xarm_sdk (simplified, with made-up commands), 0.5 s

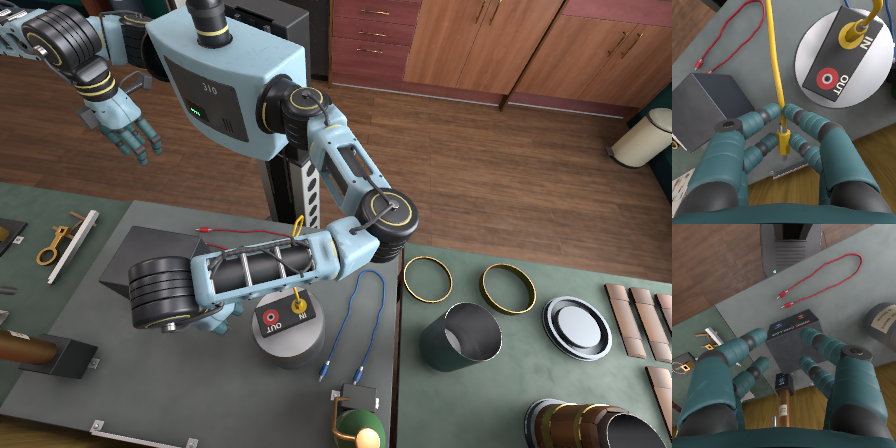R 279 -50 378, 0 0 -100, 0 100 0, 34, tips 19 -25 131, 19 25 131, -19 25 131, -19 -25 131. L 425 286 291, -19 -13 -97, 20 97 -17, 1, tips 18 6 132, 19 -11 132, -19 -13 130, -19 12 130. Base. Camera 469 530 846, -47 -25 -85, -53 85 4
right.set_servo_cartesian([279.1, -49.6, 377.6, -179.9, -0.2, -180.0])
right.set_gripper_position(256)
right.move_thumb(18.6, -25.1, 130.6)
right.move_index(18.6, 24.8, 131.2)
right.move_middle(-18.6, 24.8, 131.2)
right.move_ring(-18.6, -24.8, 131.2)
left.set_servo_cartesian([424.5, 285.9, 290.8, -170.3, -9.2, 167.0])
left.set_gripper_position(6)
left.move_thumb(18.3, 5.6, 132.2)
left.move_index(18.6, -11.3, 132.4)
left.move_middle(-18.6, -13.1, 129.9)
left.move_ring(-18.6, 12.2, 129.8)
base.move(0.0, 0.0, 0.0)

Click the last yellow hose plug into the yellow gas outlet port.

right.set_servo_cartesian([279.0, -49.3, 377.8, -179.9, -0.2, -180.0])
right.set_gripper_position(261)
right.move_thumb(18.6, -24.7, 130.8)
right.move_index(18.6, 25.4, 131.5)
right.move_middle(-18.6, 25.4, 131.5)
right.move_ring(-18.6, -25.4, 131.5)
left.set_servo_cartesian([381.1, 394.7, 354.7, -164.5, -7.9, 175.5])
left.set_gripper_position(0)
left.move_thumb(18.3, -23.0, 112.5)
left.move_index(18.6, 29.4, 101.5)
left.move_middle(-18.6, 22.7, 106.1)
left.move_ring(-18.6, -23.0, 106.0)
base.move(-0.1, -0.1, 0.0)
